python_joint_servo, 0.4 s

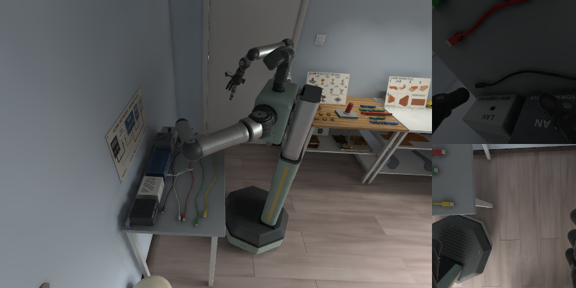R joints -9 118 33 141 -64 21 -133, 412 -276 310, 30 13 -95, 42 -91 1, 126, tips 0 -75 145, 23 74 147, 0 74 147, -23 74 147. L joints 80 56 -95 111 -46 -7 38, 559 149 91, 31 -46 -83, 25 88 -39, 70, tips 0 45 144, 23 -101 131, 0 -43 145, -23 -103 129. Torso joints 679. Base. Camera -70 1124 1016, 29 -72 -63, -91 -41 5
right.servo_j([-0.158, 2.068, 0.573, 2.457, -1.119, 0.360, -2.329])
right.gripper.move(0.126)
right.move_thumb(0.000, -0.075, 0.145)
right.move_index(0.023, 0.074, 0.147)
right.move_middle(0.000, 0.074, 0.147)
right.move_ring(-0.023, 0.074, 0.147)
left.servo_j([1.403, 0.981, -1.658, 1.930, -0.797, -0.118, 0.664])
left.gripper.move(0.070)
left.move_thumb(0.000, 0.045, 0.144)
left.move_index(0.023, -0.101, 0.131)
left.move_middle(0.000, -0.043, 0.145)
left.move_ring(-0.023, -0.103, 0.129)
torso.move(0.679)
base.move(0.000, 0.000, 0.000)

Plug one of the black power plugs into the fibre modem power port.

right.servo_j([-0.157, 2.066, 0.573, 2.459, -1.119, 0.360, -2.329])
left.servo_j([1.436, 0.670, -1.671, 1.786, -0.869, -0.257, 0.606])
left.gripper.move(0.069)
left.move_thumb(0.000, 0.044, 0.143)
left.move_index(0.023, -0.103, 0.129)
left.move_ring(-0.023, -0.102, 0.130)
